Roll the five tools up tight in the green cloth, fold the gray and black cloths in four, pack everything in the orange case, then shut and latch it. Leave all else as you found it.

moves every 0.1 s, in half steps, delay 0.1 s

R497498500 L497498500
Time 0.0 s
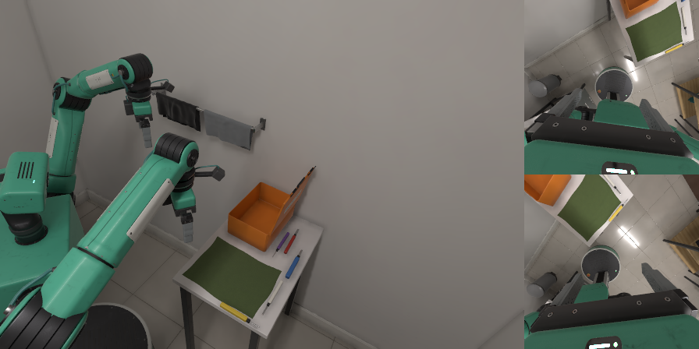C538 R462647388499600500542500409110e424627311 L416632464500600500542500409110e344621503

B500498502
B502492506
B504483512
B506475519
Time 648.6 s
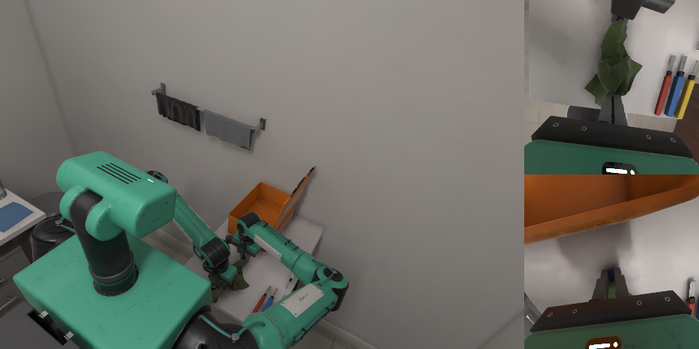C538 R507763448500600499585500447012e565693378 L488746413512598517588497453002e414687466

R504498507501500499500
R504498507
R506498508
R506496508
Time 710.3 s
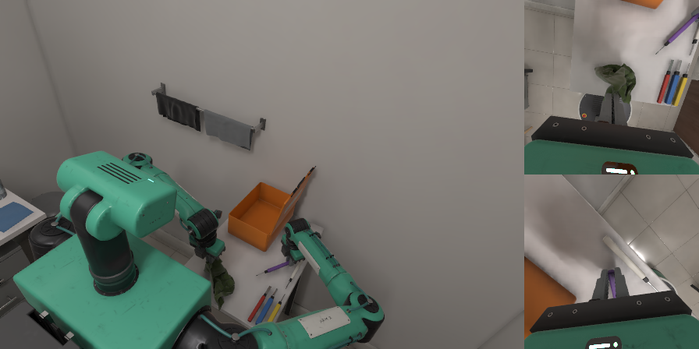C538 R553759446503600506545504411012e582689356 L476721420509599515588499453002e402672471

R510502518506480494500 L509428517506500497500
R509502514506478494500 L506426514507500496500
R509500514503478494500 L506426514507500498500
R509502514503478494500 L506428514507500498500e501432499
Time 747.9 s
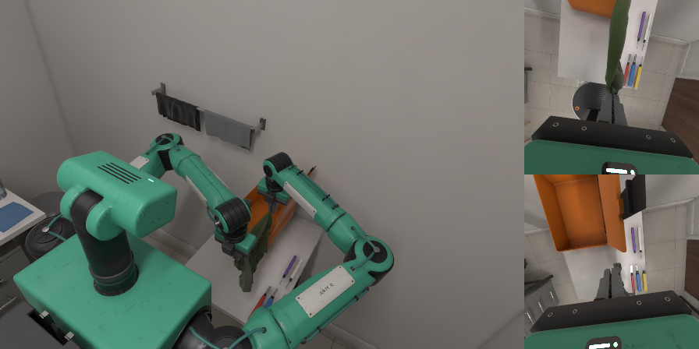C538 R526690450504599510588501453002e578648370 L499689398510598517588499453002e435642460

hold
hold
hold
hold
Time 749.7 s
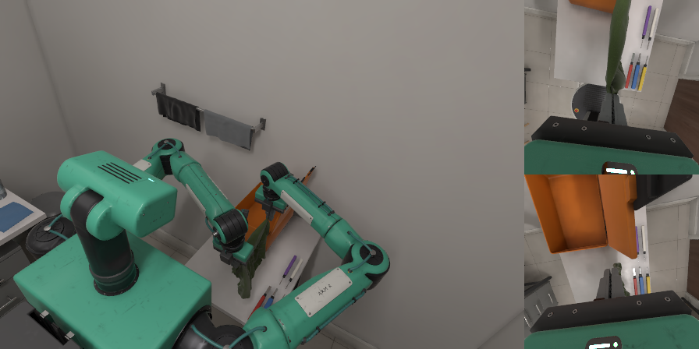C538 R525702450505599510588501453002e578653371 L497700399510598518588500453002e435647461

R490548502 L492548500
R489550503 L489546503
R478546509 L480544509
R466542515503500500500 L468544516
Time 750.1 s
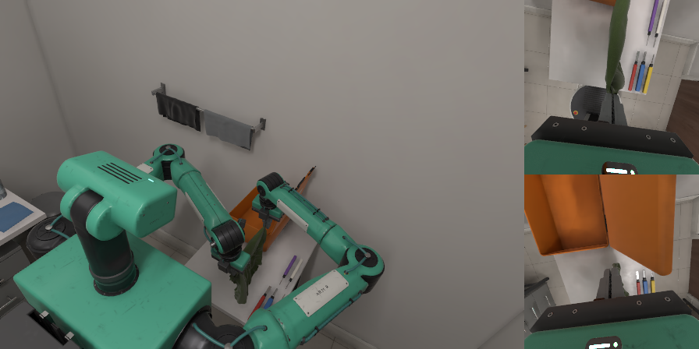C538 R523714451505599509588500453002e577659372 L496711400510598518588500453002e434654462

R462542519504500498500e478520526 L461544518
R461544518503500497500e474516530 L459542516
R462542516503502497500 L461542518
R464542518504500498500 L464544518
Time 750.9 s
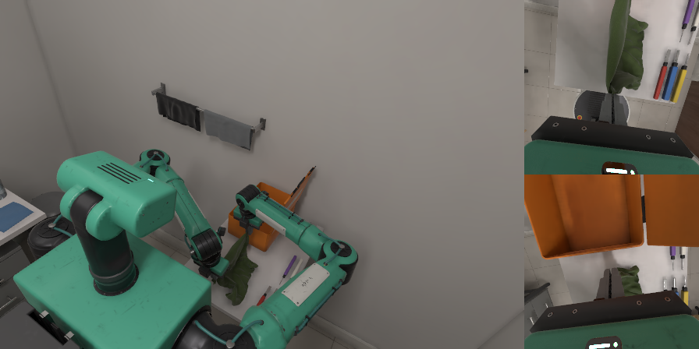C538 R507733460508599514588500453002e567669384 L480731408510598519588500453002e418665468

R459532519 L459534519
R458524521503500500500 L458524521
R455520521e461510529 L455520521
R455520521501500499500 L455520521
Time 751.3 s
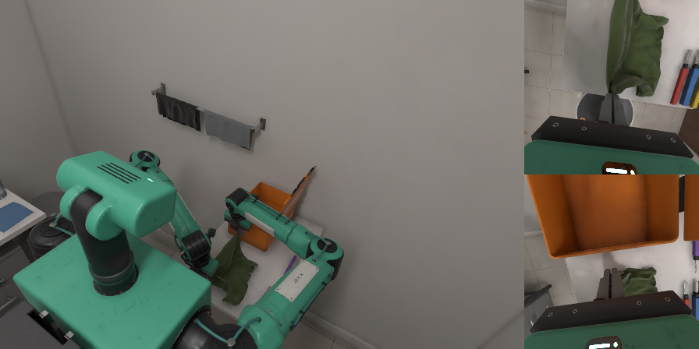C538 R498741464508598516588500453002e559674389 L471739413510598518588500453002e408669471

R457520522 L457520519
R458520521503500500500 L458522521
R457520519 L458520521
R457520519503500500500 L455520521
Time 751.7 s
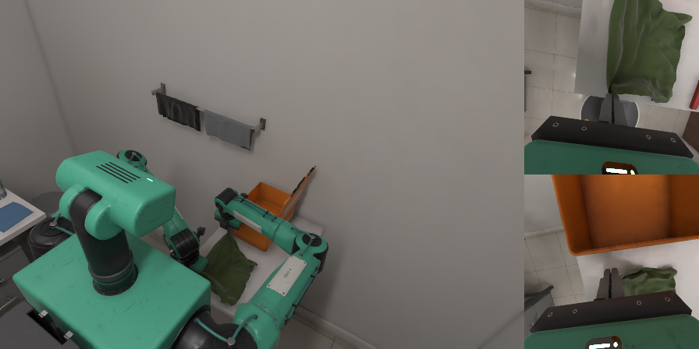C538 R489746469509598517588500453002e550677395 L461744418510598519588500453002e395671472

R457520519 L458520521
R458520521501500499500 L458520521
R458520521e452506521 L458520521
R461518518503500500500 L459520519
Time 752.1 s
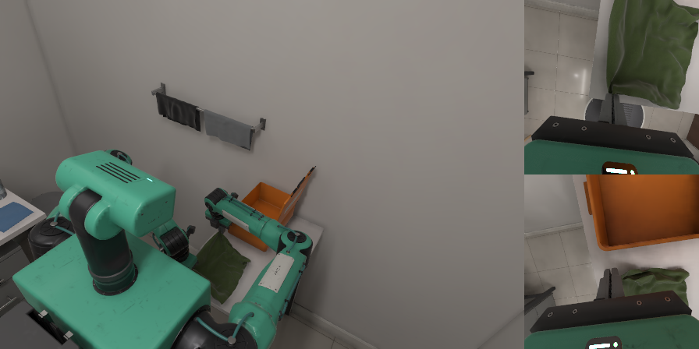C538 R479751475509598517588500453002e540681400 L452749424510598519588500453002e381672472

R476508510 L476510510
R493502502 L494502500
L503498497
hold
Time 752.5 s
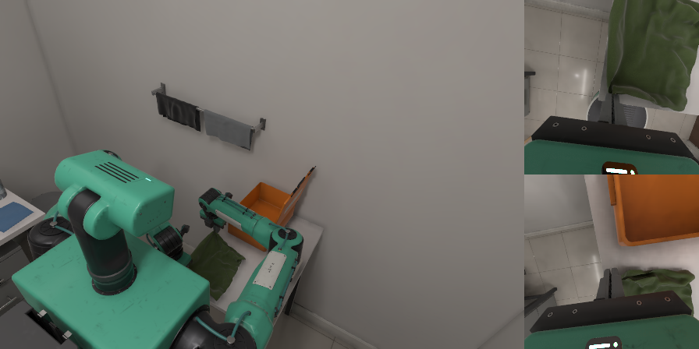C538 R474753477509598518588500453002e534681403 L447751426510598519588500453002e373673471

hold
hold
hold
L503498497
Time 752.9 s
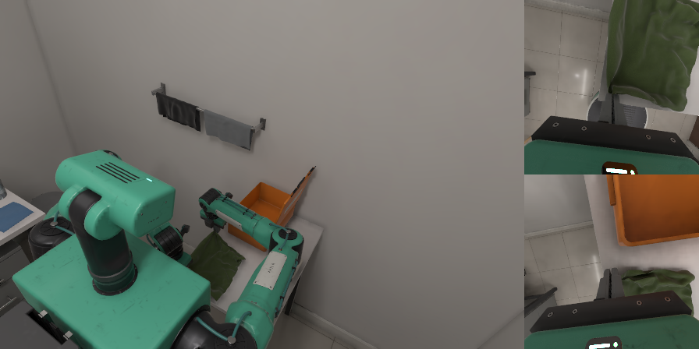C538 R474753477509598518588500453002e534681403 L447751426510598519588500453002e373672471

hold
hold
hold
R501474496 L501474496
R501450496 L501450496
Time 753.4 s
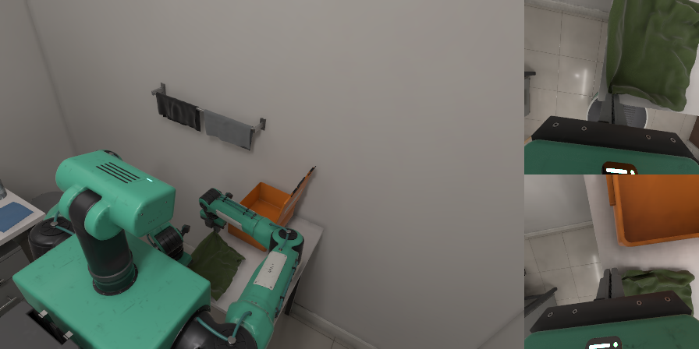C538 R475753477509598518588500453002e534681402 L448751426510598519588500453002e373673471

R501440496 L500442494
R501440496 L500442494499500501500
R503442497 L500444497
R503442497e500468506 L501444499e496458504
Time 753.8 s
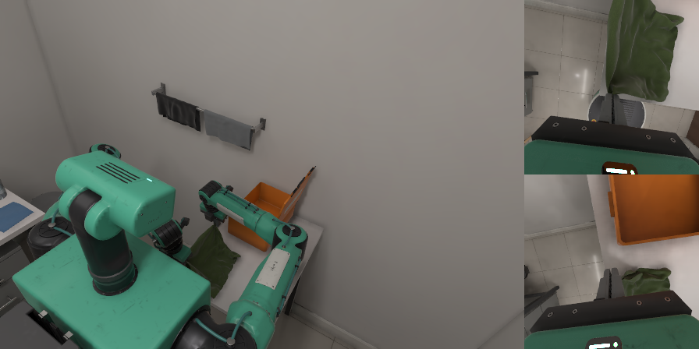C538 R475741477509598518588500453002e536676403 L448739425510598518588500453002e373666472

R501444496e502466504 L501444496e496456499
R503442497501500499500 L503444494
R506446494 L507448496
R507450493 L508452494
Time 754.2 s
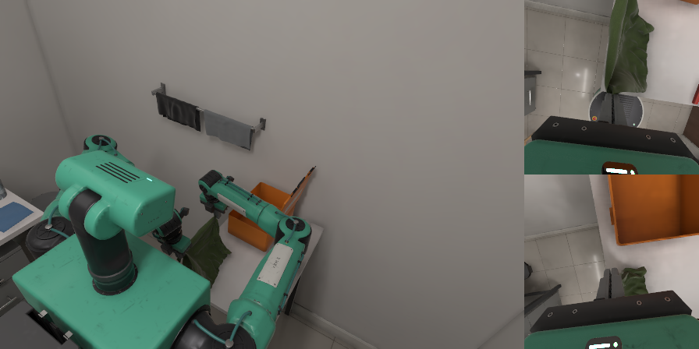C538 R475729476510598519588500453002e538669403 L448727425510598518588500453002e372657472

R508454494 L510454493
R508454494 L510454493
R508454491 L507454493
R508452491 L505454491
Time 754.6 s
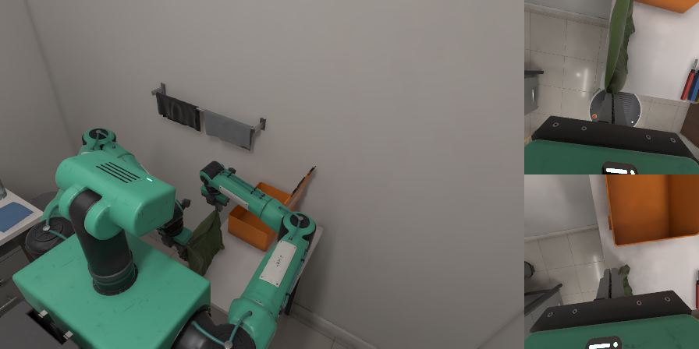C538 R477719476510598519588500453002e540664403 L450717424510598518588500453002e374650472

R510452493e506474500 L507454490
R510454493e504472498 L507454490e503486500
R508454494e504474498 L508454491e504466496
R507460493 L510460493
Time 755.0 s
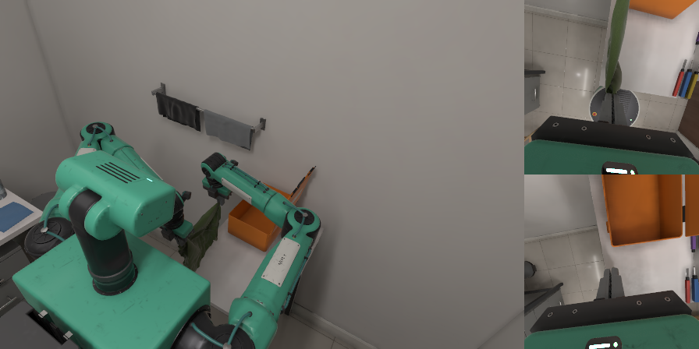C538 R479709475510598519588500453002e542658402 L451707423510598518588500453002e375645471

R514486488 L514488488
R518518484 L517518485
R521532487 L519532485
R521532487 L521532484
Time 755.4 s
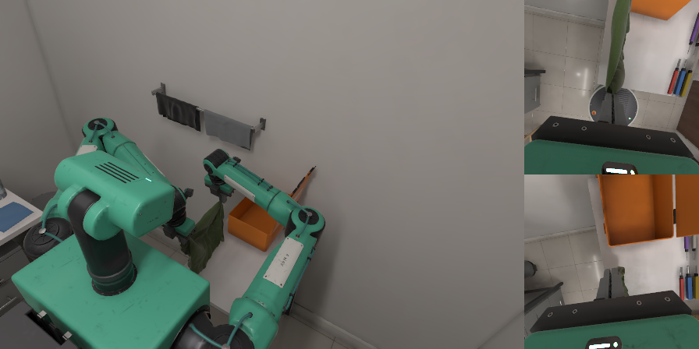C538 R481706473510598519588500453002e544657400 L453704421510598518588500453002e380641471

R518532484 L519532483
R519532483 L517532483
R518530484 L518532484
R521532484 L519532483
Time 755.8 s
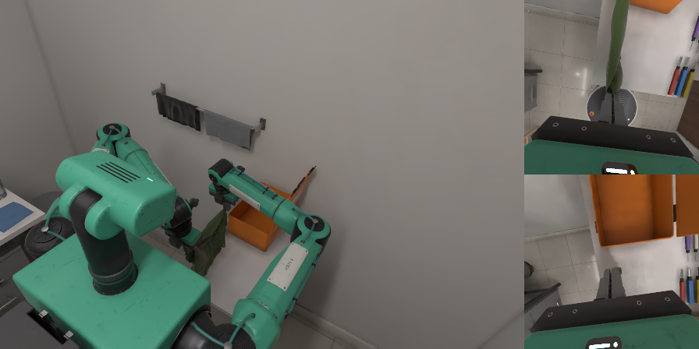C538 R485714470510598519588500453002e549661398 L458712418510598518588500453002e388645472

R526538481 L526536481e544522500
R533540479 L532542478e551524499
R535542475e529518478 L535544475
R535544475 L535542475
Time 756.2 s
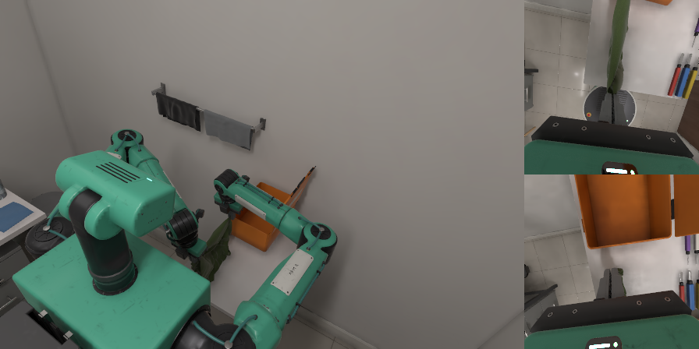C538 R491722467510598519588500453002e554666394 L463720414509598518588500453002e398651472

R535542478 L533542477
R535542478 L533544477
R533544477 L533542477
R535544478 L533542477
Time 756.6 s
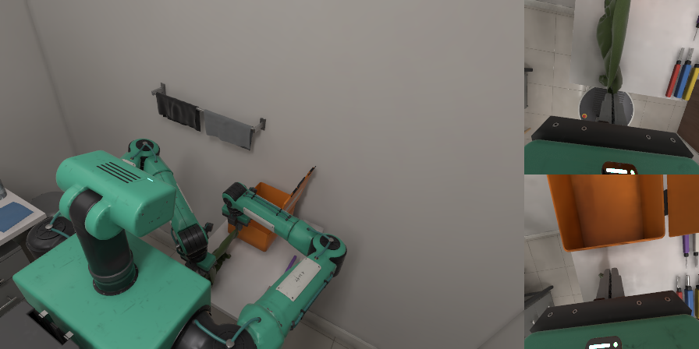C538 R499732462510598519588500453002e561671388 L471730410509598518588500453002e411658471

R533542477 L533542477
R535540478 L533542477
R536538477e523516473 L535536475
R539532477e525510471 L539528474
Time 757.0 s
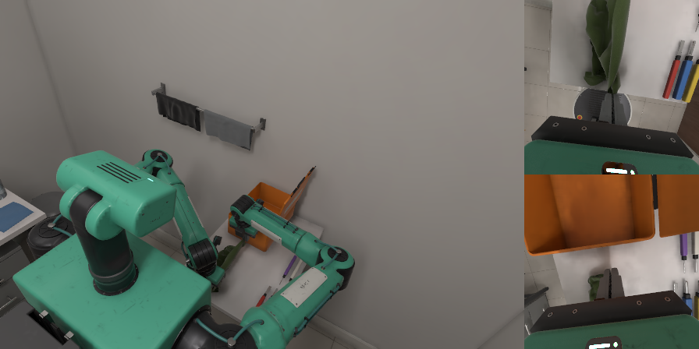C538 R507742457510598518588500453002e567676382 L479740405509598518588500453002e421666467

R540528475e526510470 L539526474
R540530475e526514467 L539524474
R540530475e523516467 L540524475
R539528477e522512468 L540524475
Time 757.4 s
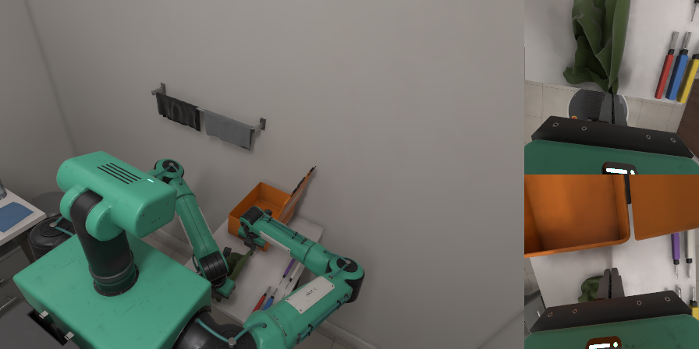C538 R516749452510598519588500453002e573678375 L488747399509598518588500453002e431671463

R539530477e521510470 L538526475
R539530477 L538526475
R540530475 L539524477
R536526477 L536522477
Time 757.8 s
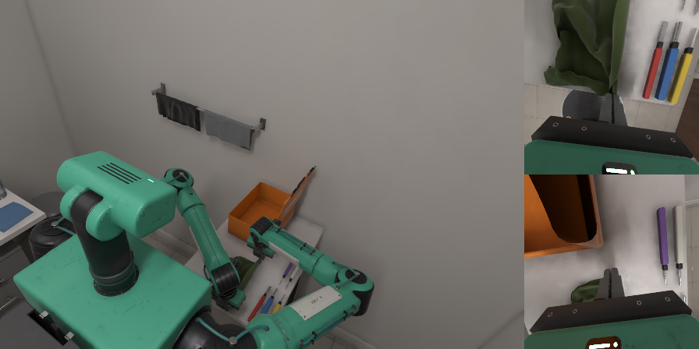C538 R525756447510598518588500453002e578681368 L497753394509598518588500453002e440676457

R519514485 L521512484
R504504496 L504504496
hold
hold
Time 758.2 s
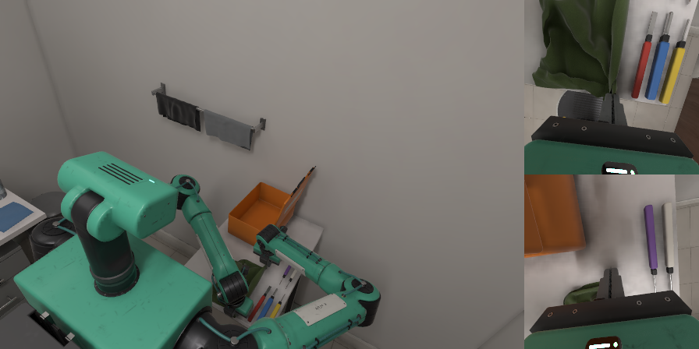C538 R530760443510598519588500453002e580682363 L503756391509598518588500453002e445679453

hold
hold
R499498499500502500523
R499494499500502500528
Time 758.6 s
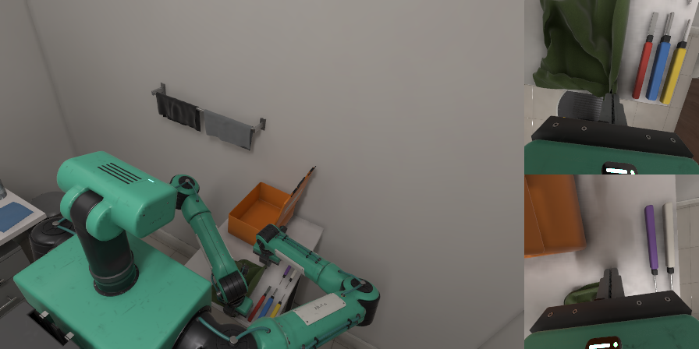C538 R530760444510598518588500453002e580682363 L502756391509598518588500453002e445679453

R504474498
R511452497500500500510
R515444495e511466494
R518444495
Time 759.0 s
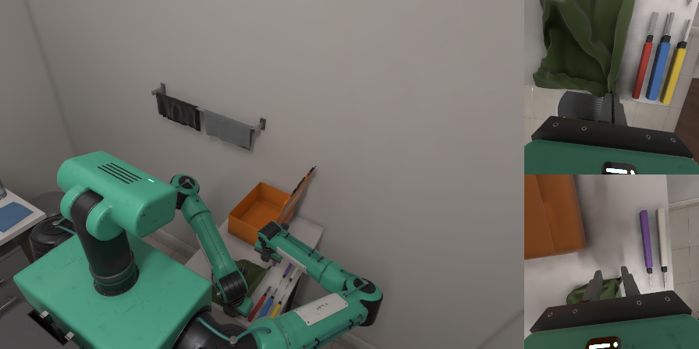C538 R532755443510598518588500452035e582680362 L502756391509598518588500453002e445679453

R527446487500498511500
R536446477500498520500 L499498499
R542446471502498524500
R543446469501498525500
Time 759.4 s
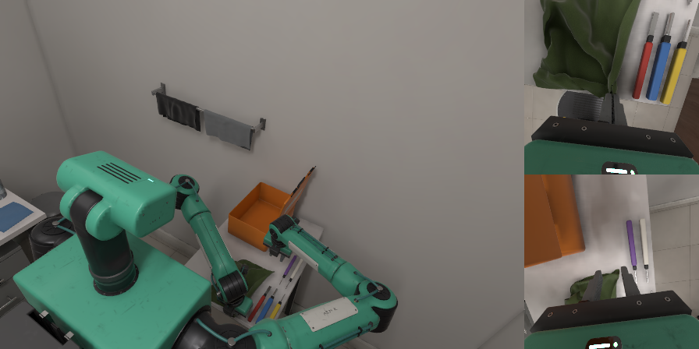C538 R538743441502598519588507453035e587674354 L502756391509598518588500453002e445679453

R542446471501500525500 L497498500501500499500
R538448475500500523500
R522468483500498514500
hold
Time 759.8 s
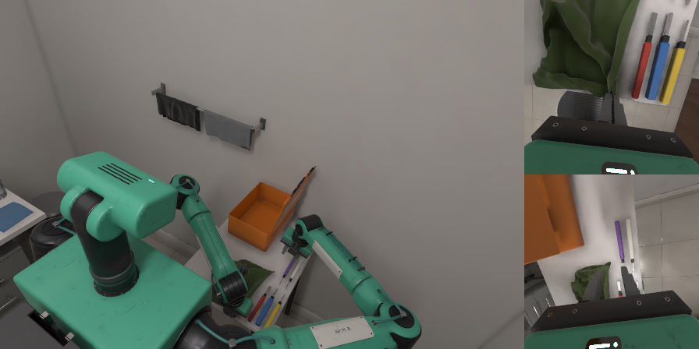C538 R548732435483597520585524454035e593671339 L502756391510598518588500453002e445679453

hold
hold
R469502506494500494500
R439504514488500489500e480494567
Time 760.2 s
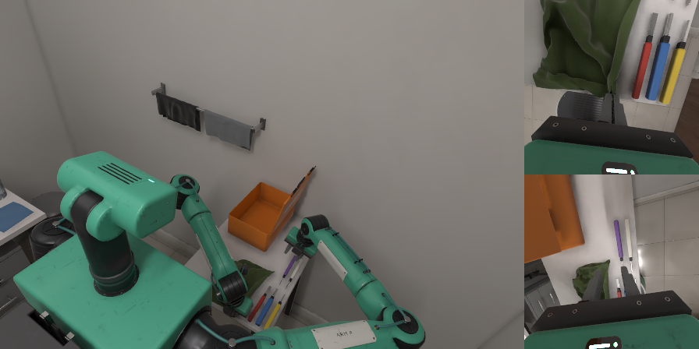C538 R549731434481596520585526455035e593671337 L502756391510598518588500453002e445679453

R428504520488500486500e473490580
R430504519488500486497e468490583
R430504516487500488500
R430504516487500488500
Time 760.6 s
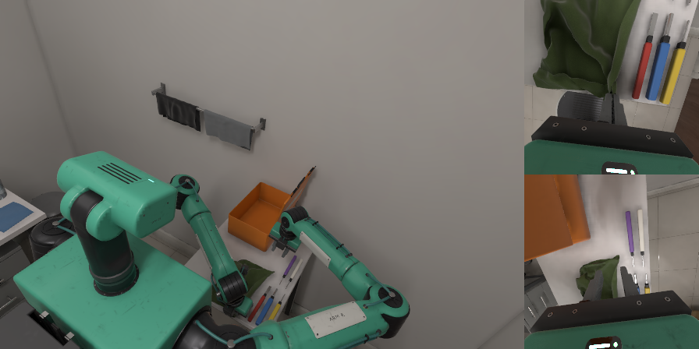C538 R535732438490599511587514453032e588669353 L502756391510598518588500453002e445679453

R430504516487498488500
R430504516487498488500
R434510514487500490500
R438516510490500493500
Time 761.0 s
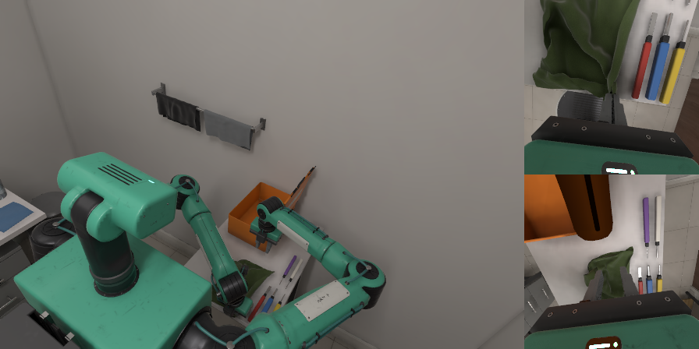C538 R520734441499600501588501453032e579668370 L502756391510598518588500453002e445679453

R438518507490500496500
R438518507490500496500e450508552
R439518508491500495500e449506551
R439518508491500495500e445512549
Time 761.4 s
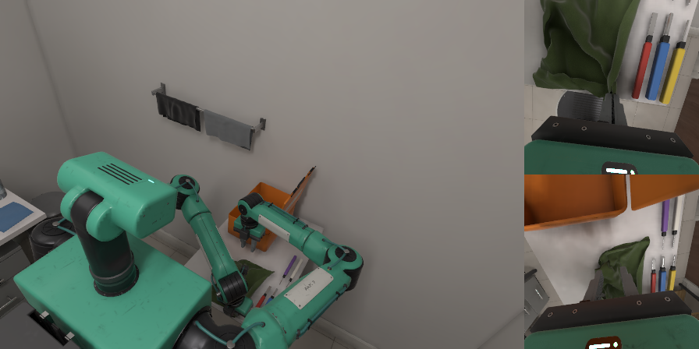C538 R507738444503600492588493453032e568670382 L502756391510598518588500453002e445679453

R439518508490502496500e444512546
R444516507490502496500e447512541
R465510502494500497500
hold
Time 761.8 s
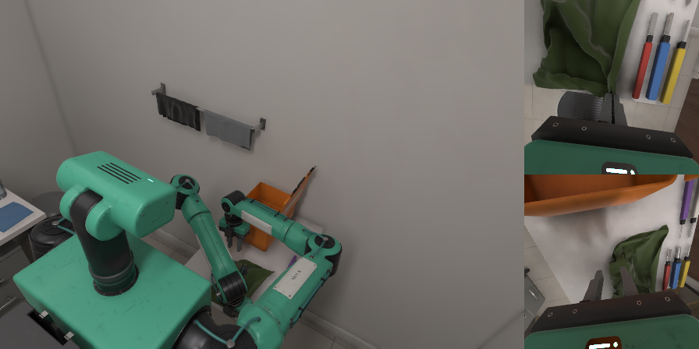C538 R494742446507599485587486453032e557672392 L502756391510598518588500453002e445679453

hold
hold
hold
hold
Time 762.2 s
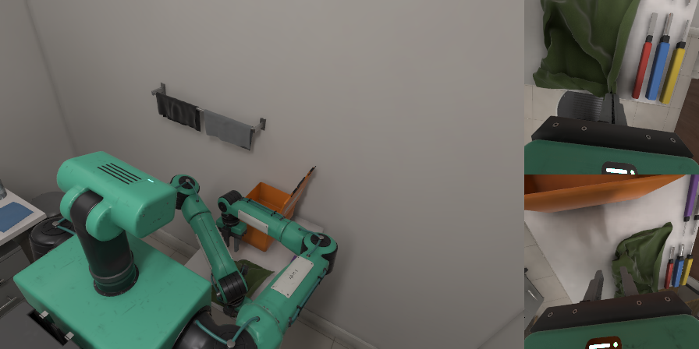C538 R493742446507598484587486453032e555673393 L502756391510598518588500453002e445679453

R503508491506500503508
R505518483511500505516
R509520479514498505500
R508520480516498507508
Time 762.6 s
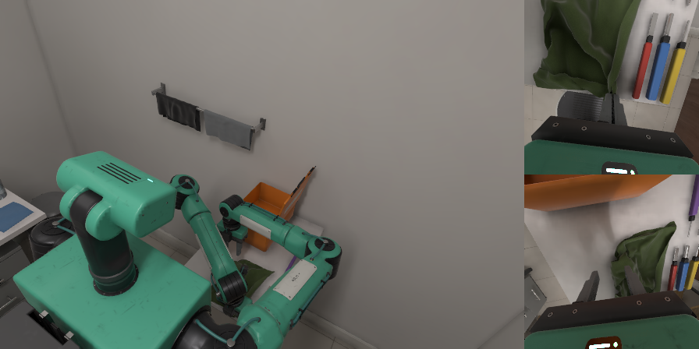C538 R493745444505599490588491453048e558674390 L502756391510598518588500453002e445679453

R507520481514500508500
R507522481513500507500
R505524489
R501526493
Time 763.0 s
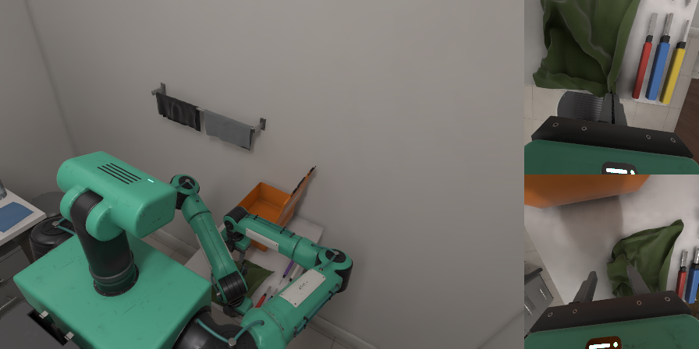C538 R496750440500600500588500453056e565678383 L502756391510598518588500453002e445679453

R498528496
R498528496
R498528496
R498526496e499508499
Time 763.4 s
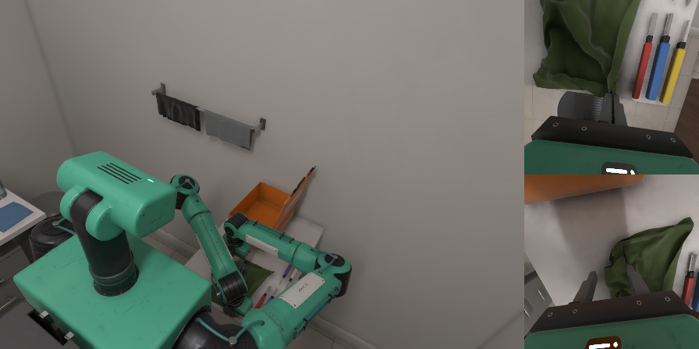C538 R496757439500600500588500453056e566681382 L502756391510598518588500453002e445679453

R498516496
R499502499
hold
R497498500500500500494
